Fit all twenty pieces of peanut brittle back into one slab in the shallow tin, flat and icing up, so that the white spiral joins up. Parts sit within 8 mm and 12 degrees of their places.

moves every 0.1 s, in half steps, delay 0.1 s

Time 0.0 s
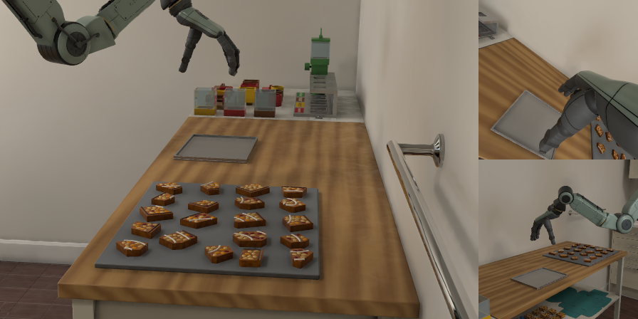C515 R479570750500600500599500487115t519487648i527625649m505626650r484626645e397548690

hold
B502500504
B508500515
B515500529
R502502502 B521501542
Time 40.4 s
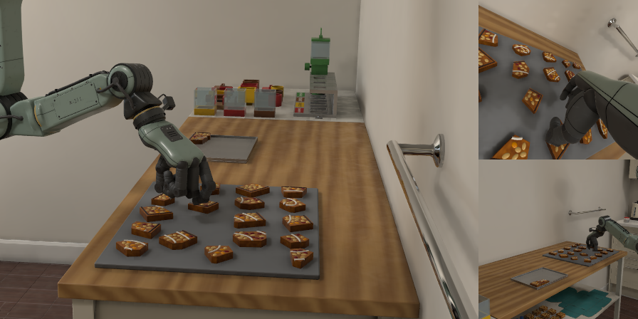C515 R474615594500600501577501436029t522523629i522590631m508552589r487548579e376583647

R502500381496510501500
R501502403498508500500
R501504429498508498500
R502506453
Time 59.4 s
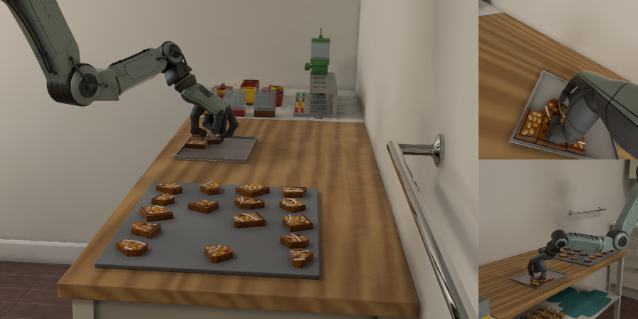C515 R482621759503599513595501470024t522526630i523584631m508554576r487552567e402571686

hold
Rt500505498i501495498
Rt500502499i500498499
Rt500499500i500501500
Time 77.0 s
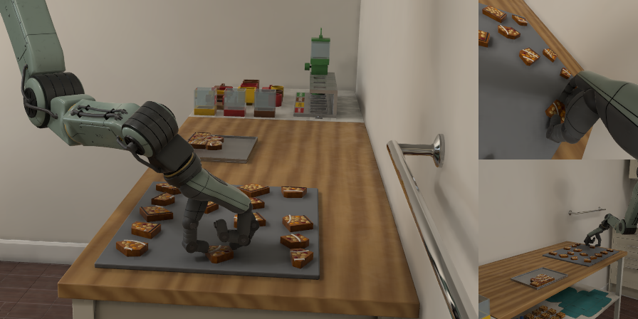C515 R493621551500600500595500531021t523528629i523584630m508552586r486548576e412565603

R500484502t500506498m500500496r500500497
R500474512500498500500m500500496r500501497
R500466528500494500500
R502474558500490500500i501493498m500500496r500501497
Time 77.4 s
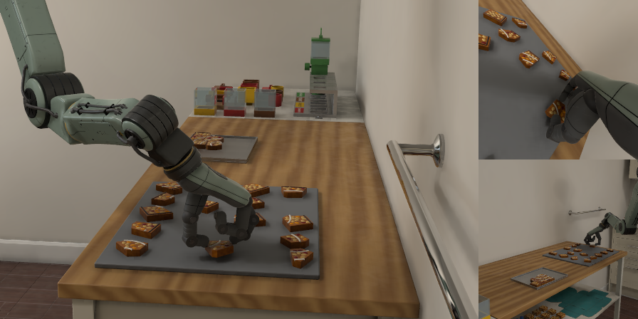C515 R493616553500600500595500532021t522528629i523584630m508552581r486549572e411566605

R503486586500486500500
R502496609500482500500m500501497r500501497
R502500621502480500500
R500502625502480500500
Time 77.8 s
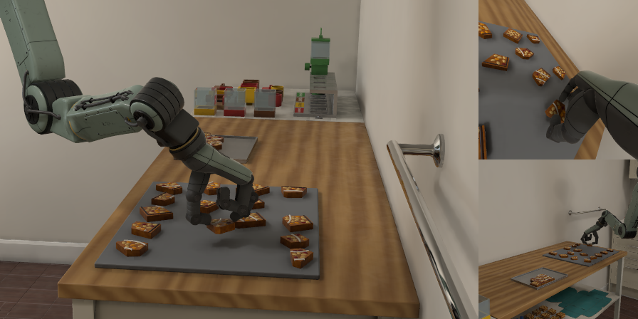C515 R493614573500600499590500543021t523528629i523584631m508553577r486550569e407573617

R502500625502480500500m500501499r500502499
R502500625502480502500
R502500625502480500500
R502500625502478500500
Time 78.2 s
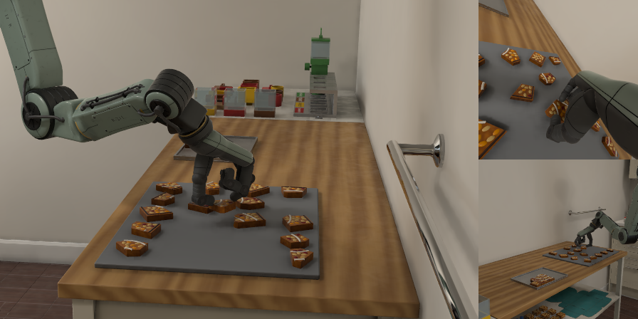C515 R493614597500600499584500555022t523528629i523584631m508554576r486552568e404576626

R502500625502478500500
R502500625502480500500
R502502625502480500500
R504500623502480500500
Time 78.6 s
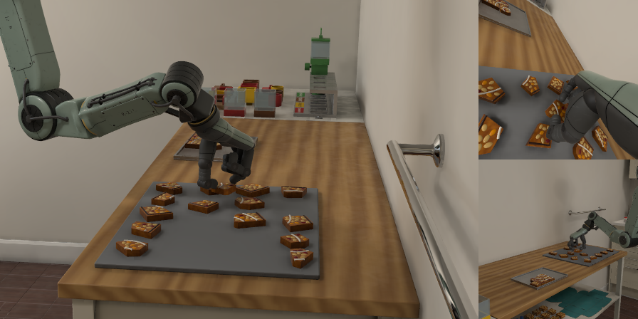C515 R493614629500600499573500569022t523528629i523584631m508554576r486552567e398580638

R502500623502480500500
R502500625502480500500
R504500625502480500500
R504500625502480500500
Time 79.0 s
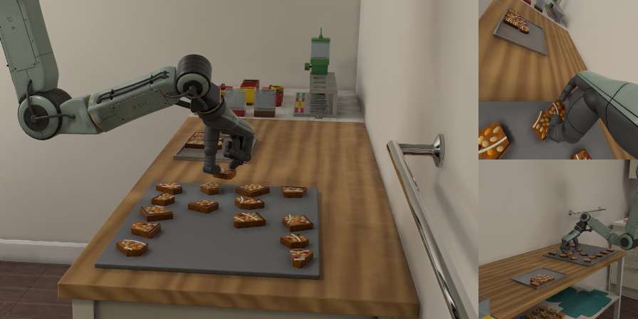C515 R493614653500600499563501578022t523528629i523584631m508554576r486552567e397580643

R504502625502480500500
R504500625504480499500
R505498626504480499500
R505500626502480500500
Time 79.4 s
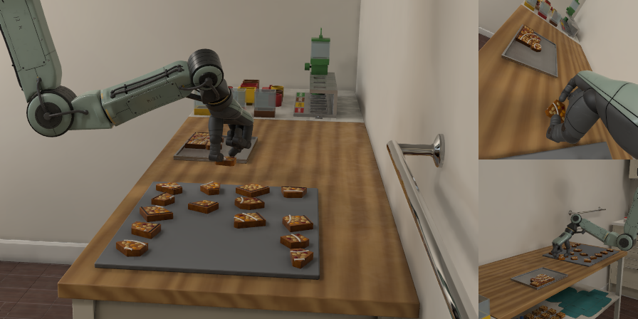C515 R493614684500600499548501588022t523528629i523584631m508554576r486552567e402579650

R502500625502480500500
R504500625502480500500
R505500626502480500500
R505500626502480500500
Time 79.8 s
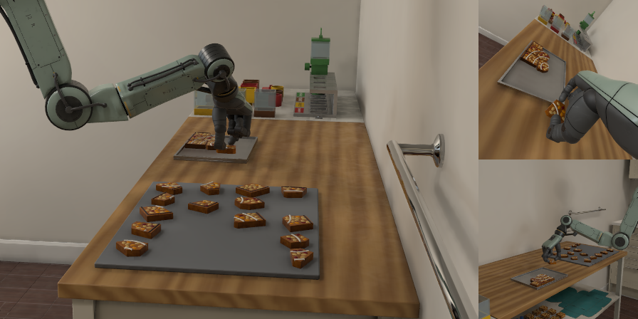C515 R494614708500600499536501593022t523528629i523584631m508554576r486552567e407577656

R504498625504480499500
R504498625504480499500
R504500623502480498500
R504502606502482498500
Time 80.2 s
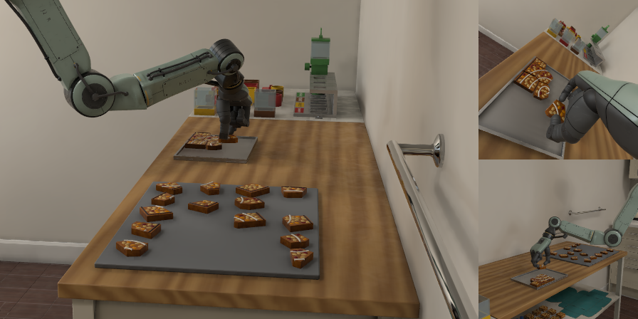C515 R494614735499600499521501598022t523528629i523584631m508554576r486552567e417572668

R505504584502486500500
R505510554502492500500
R504512530502496500500
R502508514
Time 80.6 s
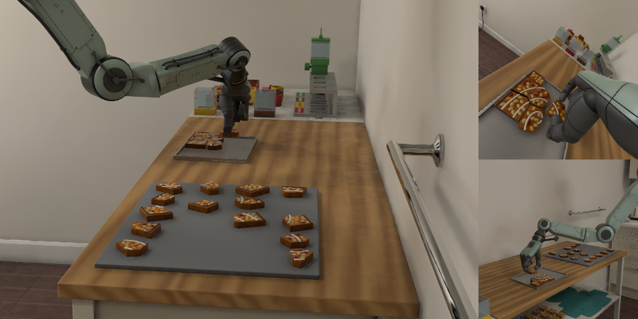C515 R494616755500600499510501600022t523528629i523584631m508554576r486552567e424565679

hold
hold
hold
hold
R502504500505498505500
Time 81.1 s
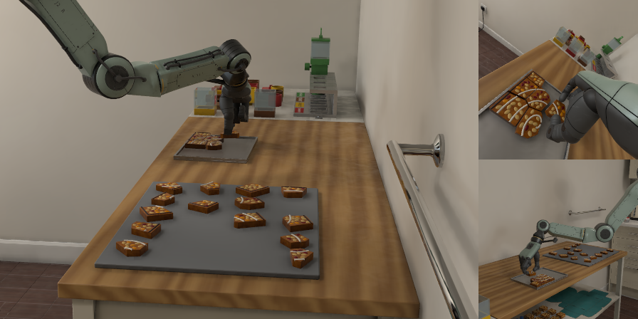C515 R494616756500600500509500600022t523528629i523584631m508554576r486552567e424565679

R502506500506496511500
R502508500503498510500
R500510500
R496512499
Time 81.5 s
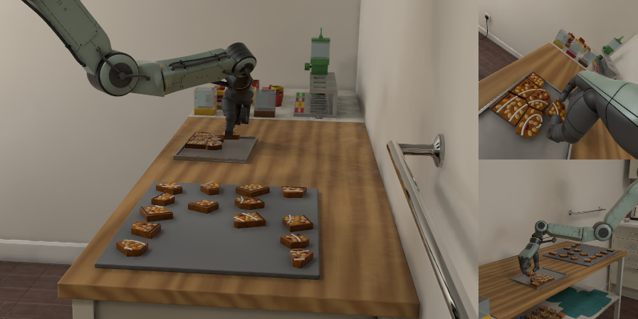C515 R494618756494600502508498600022t523528629i523584631m508554576r486552567e427563679

R496510499
R496514499
R496516499
R498510500
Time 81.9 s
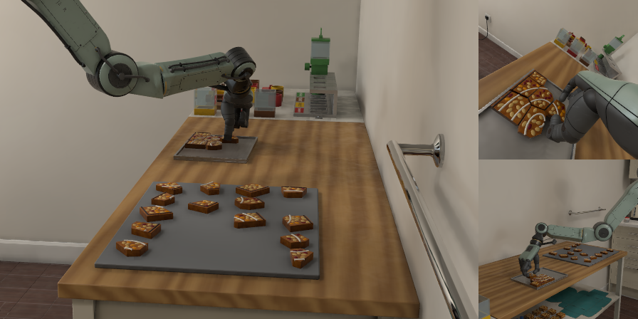C515 R493620756494600503508498600022t523528629i523584631m508554576r486552567e426563679

hold
hold
R500500500
Rt500504499i501495498
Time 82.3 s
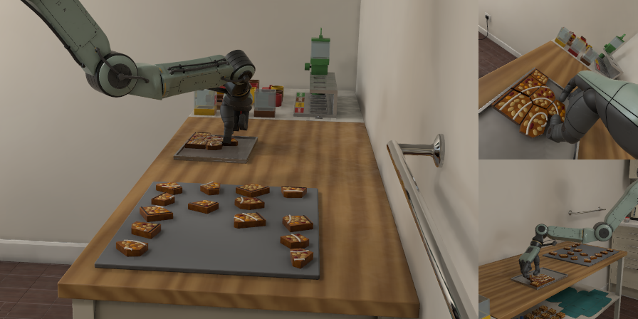C515 R493622756494600502508498600022t523528629i523584631m508554576r486552567e426564679

Rt500501500i500498500
Rt500499500i500501500
hold
Rt500498500i500502500
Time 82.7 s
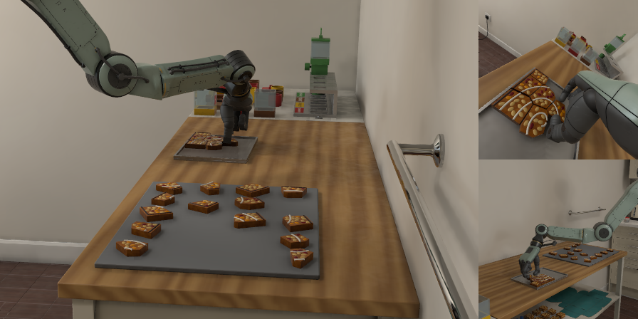C515 R493622756494600502508498600023t522527629i523584631m508554576r486552567e426564679

Rt500499500i500502500m500499505r500498504
Rm500498509r500497508
Rm500498509r500497508
Rm500500507r500499506
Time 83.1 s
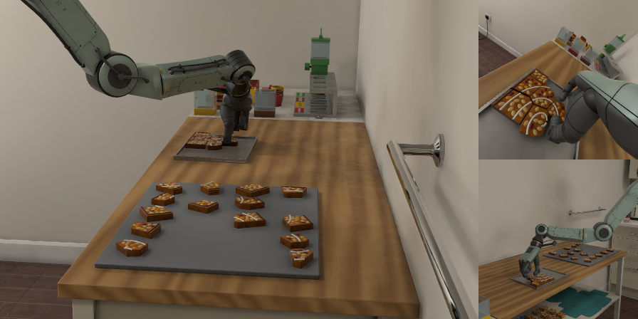C515 R493622756494600502508498600024t522526629i523586631m508552582r486549573e426564679

Rm500500505r500499505
hold
R500496498t500499500i500501500m500500502
R497480492499500496500t499496500i499504500
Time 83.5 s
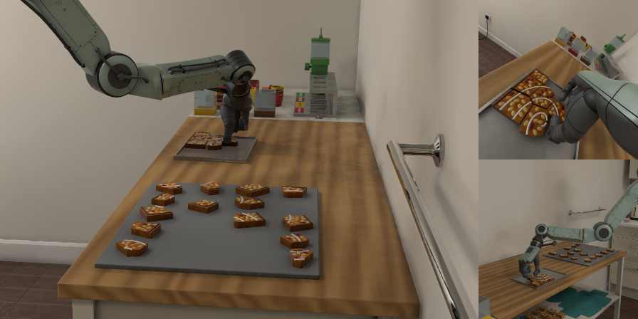C515 R493622756494600502508498600024t522526629i523586631m508552589r486548579e426564679

R494466483497502492500
R486468455497510492500
R478480426497516494500
R473492399497518496500
